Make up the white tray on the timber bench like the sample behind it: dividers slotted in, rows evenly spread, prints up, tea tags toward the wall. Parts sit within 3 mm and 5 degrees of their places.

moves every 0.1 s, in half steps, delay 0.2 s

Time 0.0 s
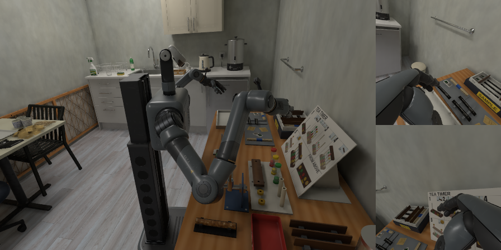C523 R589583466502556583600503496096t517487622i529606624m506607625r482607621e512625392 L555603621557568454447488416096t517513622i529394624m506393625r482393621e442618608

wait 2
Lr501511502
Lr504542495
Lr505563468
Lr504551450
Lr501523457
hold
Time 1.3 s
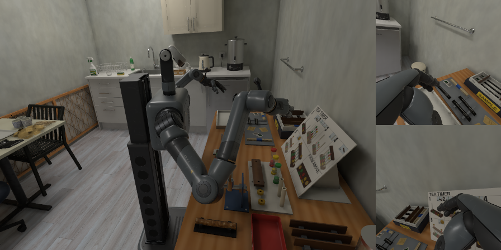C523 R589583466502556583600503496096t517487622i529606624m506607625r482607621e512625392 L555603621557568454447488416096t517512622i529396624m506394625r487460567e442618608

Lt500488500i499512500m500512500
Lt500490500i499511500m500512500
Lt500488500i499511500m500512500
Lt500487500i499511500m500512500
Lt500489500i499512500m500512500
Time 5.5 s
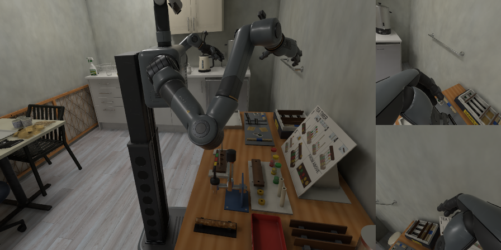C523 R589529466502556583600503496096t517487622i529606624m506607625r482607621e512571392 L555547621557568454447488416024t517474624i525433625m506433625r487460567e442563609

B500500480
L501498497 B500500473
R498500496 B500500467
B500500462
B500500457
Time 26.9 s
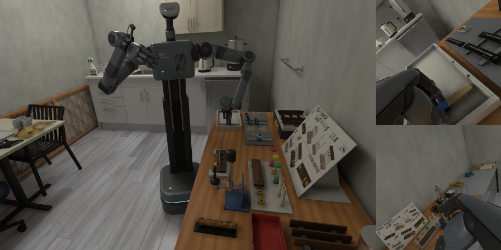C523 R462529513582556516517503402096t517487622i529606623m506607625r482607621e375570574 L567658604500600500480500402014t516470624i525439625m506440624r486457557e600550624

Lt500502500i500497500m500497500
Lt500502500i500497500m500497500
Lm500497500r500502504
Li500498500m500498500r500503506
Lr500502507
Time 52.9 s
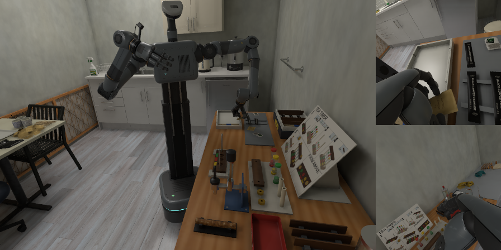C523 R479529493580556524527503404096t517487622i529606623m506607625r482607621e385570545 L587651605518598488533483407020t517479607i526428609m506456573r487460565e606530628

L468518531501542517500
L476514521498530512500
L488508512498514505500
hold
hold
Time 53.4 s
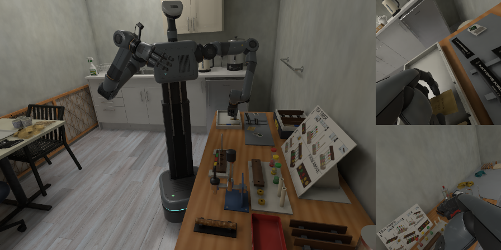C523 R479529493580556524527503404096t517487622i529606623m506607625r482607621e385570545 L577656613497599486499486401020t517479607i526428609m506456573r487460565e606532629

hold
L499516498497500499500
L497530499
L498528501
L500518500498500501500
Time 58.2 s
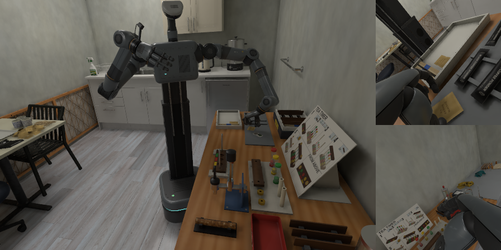C523 R479529493580556524527503404096t517487622i529606623m506607625r482607621e385570545 L602658583500600500587500451029t517485608i527422609m506456575r487460567e605547623

hold
hold
L501514502
L503528501500498500500e497518488
L503528501
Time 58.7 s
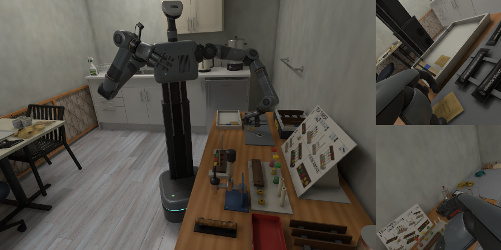C523 R479529493580556524527503404096t517487622i529606623m506607625r482607621e385570545 L602658583500600500587500451029t517485608i527422609m506456575r487460567e605548623

L500520500
hold
hold
hold
hold
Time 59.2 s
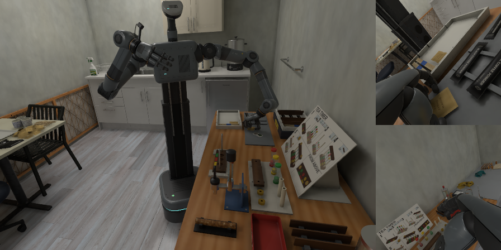C523 R479529493580556524527503404096t517487622i529606623m506607625r482607621e385570545 L602663583500600500588500452029t517485608i527423609m506456575r487460567e605551621

Lt500497500i500502501
Lt500499500i500501500
Lt500496500i500503500m500500498r500500498
Lt500496499i500504499m500500497r500500497
Lm500500497
Lt500497499i500503499m500500497r500500497
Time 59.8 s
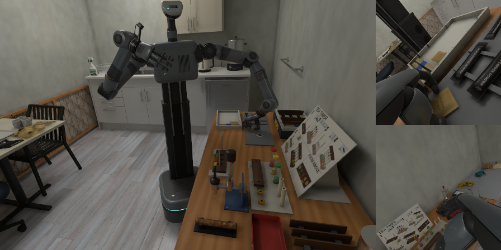C523 R479529493580555524527503404096t517487622i529606623m506607625r482607621e385570545 L602663584500600500588500452025t517482608i527425608m506456573r487460565e605551621

Lt500497500i500503500m500500497r500500497
L500500500m500500497r500500497
L500498500t500498500i500502500m500500497r500500497
L500484500t500499500i500501500m500500497
L497468503499502498500t500501500i500499501m500500499r500499500
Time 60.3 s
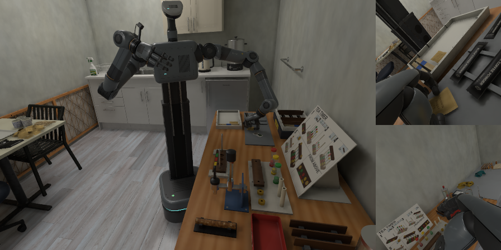C523 R479529493580556524527503404096t517487622i529606623m506607625r482607621e385570545 L602664584500600500588500452019t517478607i526429608m506456568r487459561e605551621

L477454517495516489500i500499501m500500503r500500503
L455448532491530480500i500500501m500500505r500500504
L442456542490538472500r500500504
L435472547490542467500m500500503
L428484550496548471500r500500502
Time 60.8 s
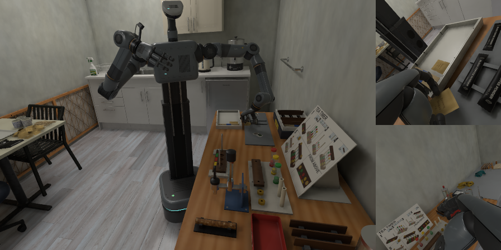C523 R479529493580555524527503404096t517487622i529606623m506607625r482607621e385570545 L593652591517598492573482434020t517479607i526429609m506456572r487459564e606534626

L424488552507550480500
L423494555513552486500m500500501
L424500556517554493500
L429508552517554504500
L434514550515552515500
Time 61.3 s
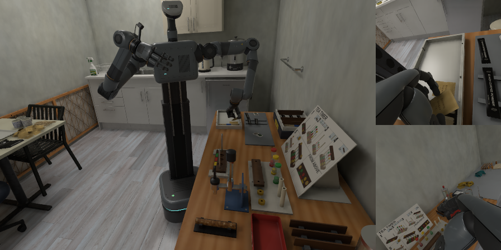C523 R479529493580556524527503404096t517487622i529606623m506607625r482607621e385570545 L575650603526596487536478409020t517479607i526429609m506456573r487459565e606534626

L442518547508548525500
L450520541503544527500
L460520533501534522500
L469518524499524513500
L484510513499514507500
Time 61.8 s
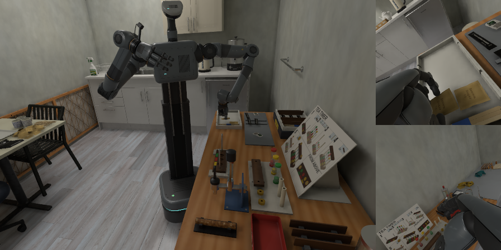C523 R479529493580556524527503404096t517487622i529606623m506607625r482607621e385570545 L560655615502599487498487401020t517479607i526429609m506456574r487459565e606542626

hold
L500500500
hold
L500504500
L502516499
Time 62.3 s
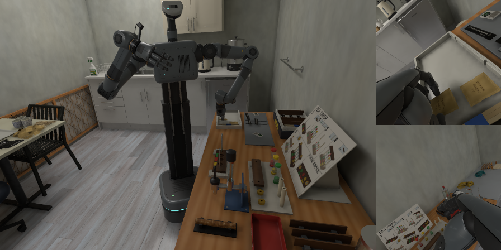C523 R479529493580556524527503404096t517487622i529606623m506607625r482607621e385570545 L558656617498599486492486401020t517479607i526429609m506456574r487459565e606543626

L502530499
L502528499
L500520500
L500510500
hold
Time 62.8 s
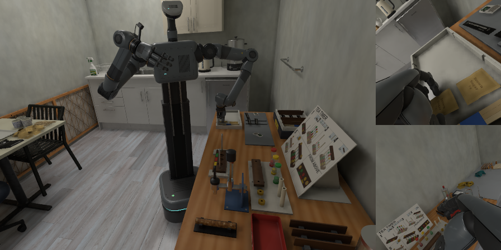C523 R479529493580556524527503404096t517487622i529606623m506607625r482607621e385570545 L558662616498599486492486401020t517479607i526429609m506456574r487459565e605548626

hold
hold
hold
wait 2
Li500499500
Lt500503501i500497500m500500501r500500501
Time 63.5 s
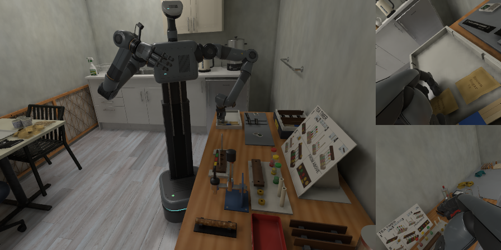C523 R479529493580556524527503404096t517487622i529606623m506607625r482607621e385570545 L558662616498599486492486401020t517479607i526429609m506456574r487459565e605548626

L500502500t500505501i501494500
Lt500506501i501494500m500500501
hold
Lt500502500i500496500
hold
Li500497501
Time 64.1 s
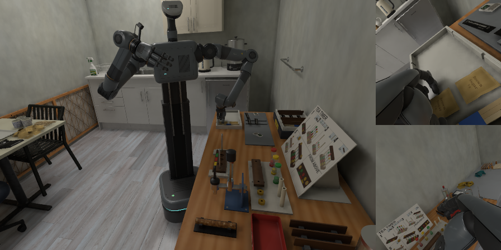C523 R479529493580556524527503404096t517487622i529606623m506607625r482607621e385570545 L558662616498599486492486401029t517486608i527423608m506456575r487459566e605549626

L500500500
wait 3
L501494502
L501484502
L500474500i500501500
L499468498
L500474500
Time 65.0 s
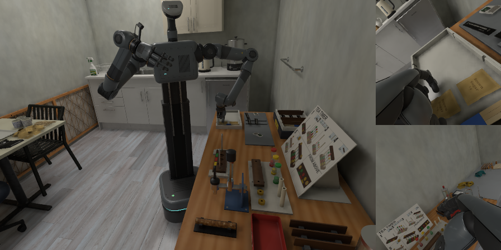C523 R479529493580556524527503404096t517487622i529606623m506607625r482607621e385570545 L558658617498599486492486401030t517486608i527421609m506456575r487459566e605546626

hold
L500498500
L500500500501500502500
hold
hold
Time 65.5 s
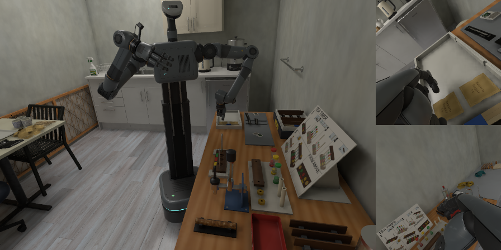C523 R479529493580556524527503404096t517487622i529606623m506607625r482607621e385570545 L558656616498599486492486401030t517486608i527422609m506456575r487459566e606543626

L503498501501498497500t500499500
L520494511502484495500i500502500
L541488519505470491500t501496499i500504499m500500498r500500498
L557488526507458482500t500499499i500501499m500500501r500501500
L565492529509452475500i500501500m500500501
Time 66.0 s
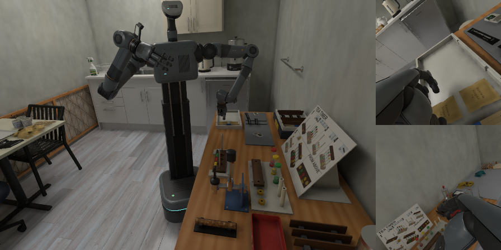C523 R479529493580555524527503404096t517487622i529606623m506607625r482607621e385570545 L562654619503599488503488401028t517484608i527423609m506456574r487459566e606539628

L568494532510448472500
L572494532508448473500r500500501
L578494536503446481500
L586492539493442490500
L592494543490440496500
